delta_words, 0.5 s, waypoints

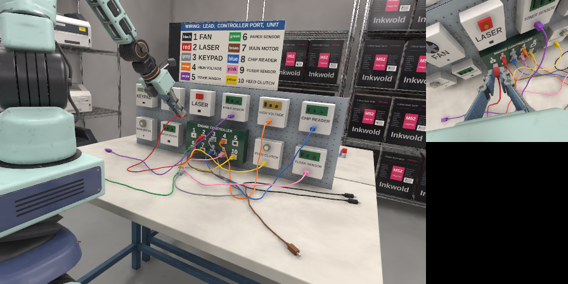R -119 147 1020, 44 70 56, 79 0 -61, 15. Base. Camera 369, 2 24 97, 100 -7 0

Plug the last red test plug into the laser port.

R right 32 up 10 away 29 ccw 8 close 15 B500500500
